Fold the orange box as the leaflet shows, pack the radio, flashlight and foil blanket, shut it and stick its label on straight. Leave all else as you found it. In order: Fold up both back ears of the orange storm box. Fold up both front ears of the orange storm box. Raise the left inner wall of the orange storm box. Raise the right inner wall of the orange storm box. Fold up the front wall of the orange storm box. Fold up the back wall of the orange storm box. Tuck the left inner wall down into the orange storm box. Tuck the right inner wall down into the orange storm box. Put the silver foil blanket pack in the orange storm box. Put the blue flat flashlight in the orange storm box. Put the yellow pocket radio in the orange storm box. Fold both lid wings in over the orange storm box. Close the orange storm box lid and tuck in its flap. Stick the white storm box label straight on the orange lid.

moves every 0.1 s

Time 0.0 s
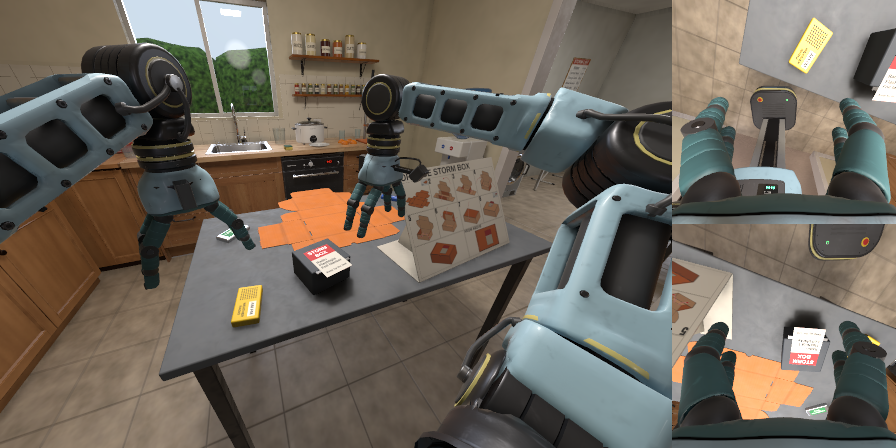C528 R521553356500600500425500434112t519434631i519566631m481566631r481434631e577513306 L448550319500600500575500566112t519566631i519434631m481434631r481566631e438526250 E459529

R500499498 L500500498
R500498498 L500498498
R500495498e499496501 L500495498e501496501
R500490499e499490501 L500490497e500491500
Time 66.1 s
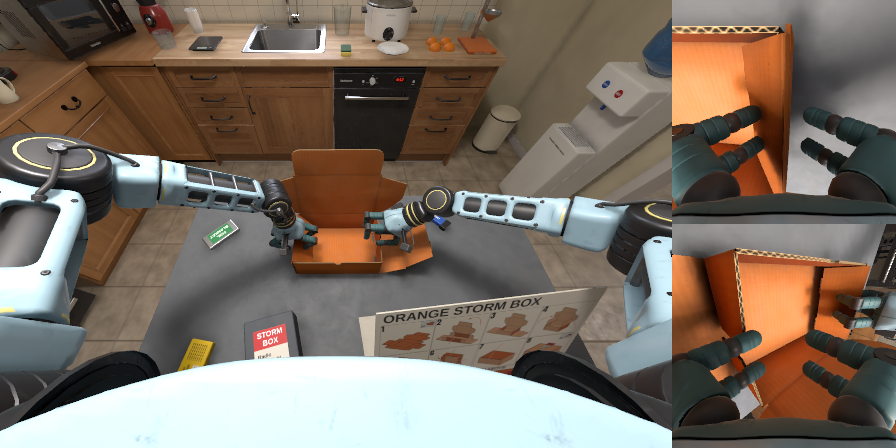C557 R523642332432574501426432499038t519473612i519527611m481527611r481473612e607563285 L470653331507600500400507499036t518524610i519472612m481472613r481525610e413553301 E500557

L500514501t500494499r500496499e513512504
L499513501r500494499e505511501
L499512501t500495500r500495500e501511499
L499512501t500495500r500495500e499512498
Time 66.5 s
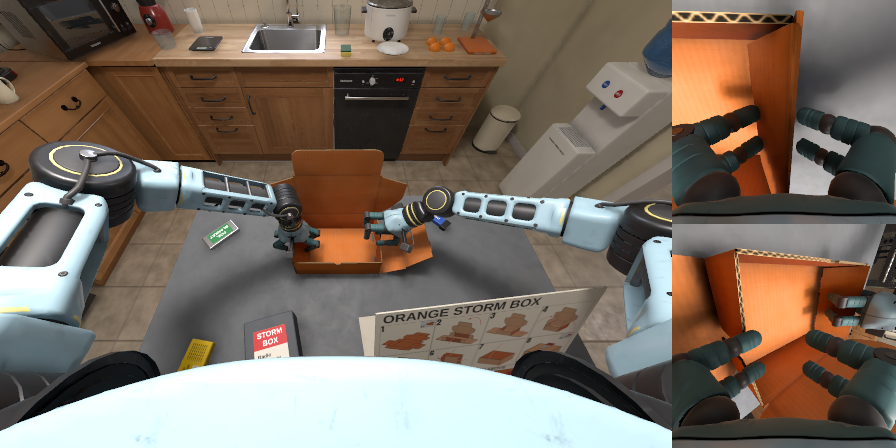C557 R523641332432574501426432499038t519473612i519527611m481527611r481473612e607563285 L470656331500600500400500498030t518518609i519472613m481472613r481519609e416556302 E500557

L499512501t500495500r500495500e498513497
L499511500t500495500r500495500
L498509500t500495500r500495500
L498508501t501500500r500495500
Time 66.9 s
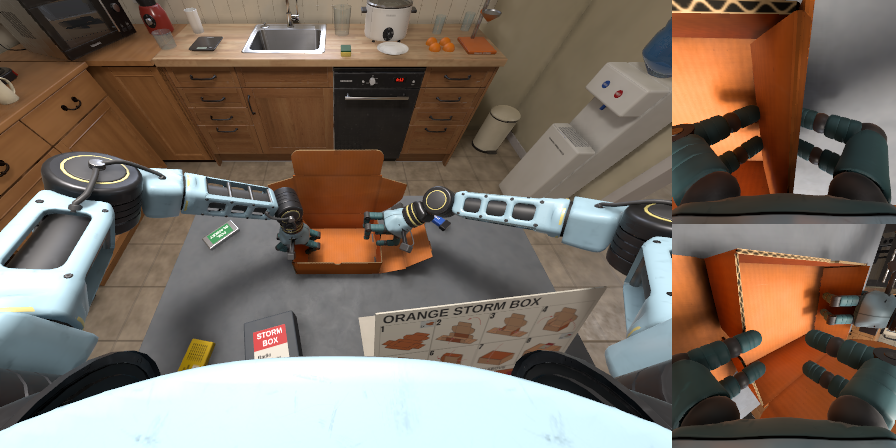C557 R523642332432574501426432499038t519473612i519527611m481527611r481473612e607563285 L470659331500600500400500499025t518512609i519472613m481472613r481514609e416559302 E500557

Lt500501500r500495500
Lr500495500
Lt500497498i500505498m500505498r500497497
Lt500492495i500513494m500513494r500492493
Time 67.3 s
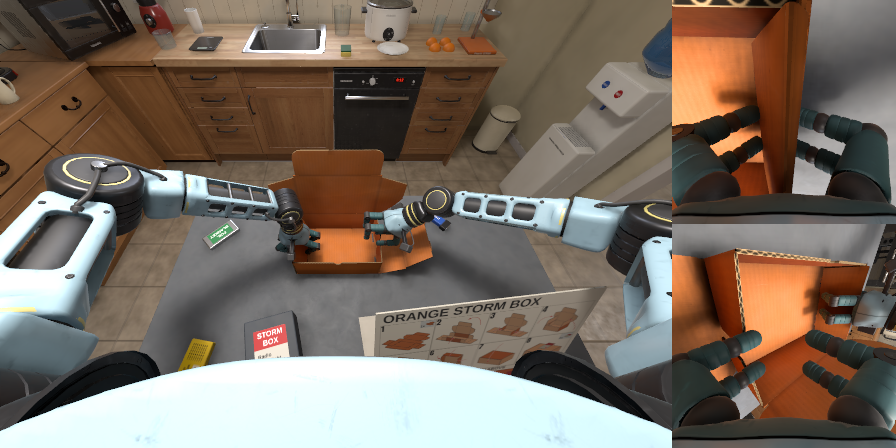C557 R523642332432574501426432499038t519473612i519527611m481527611r481473612e607563285 L470660331500600500400500498025t519513609i519472612m481472612r481511609e416560302 E500557

Lt500489493i500520490m500520490r500487489
Li500519490m500520490r500486489
Rr500482505 Lm500516491r500489491
Lt500496498i500512493m500512493r500492495
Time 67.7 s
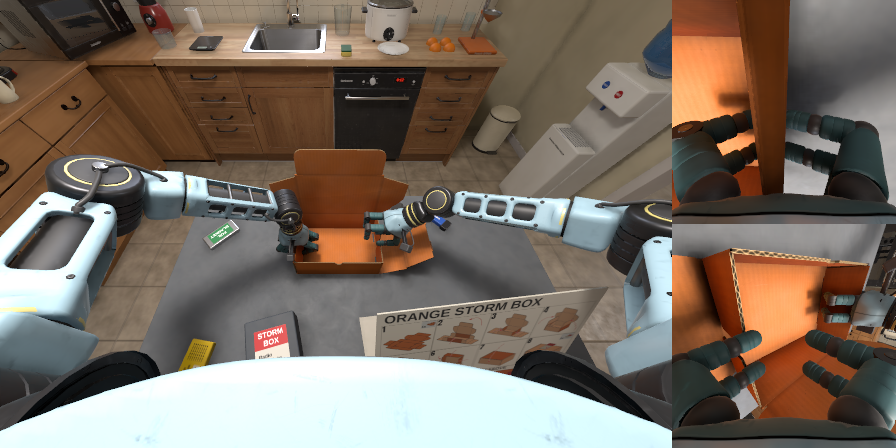C557 R523641332432574501426432499038t519473612i519527611m481527611r481473612e608563285 L470661331500600500400500498009t519506604i519481610m481481610r481505603e417560301 E500557

Lr500494497
Rt500491503 Lt500498500r500494498
Rt500491504 Lt500497499i500511492m500512492r500493497
Li500512491m500513491r500492496
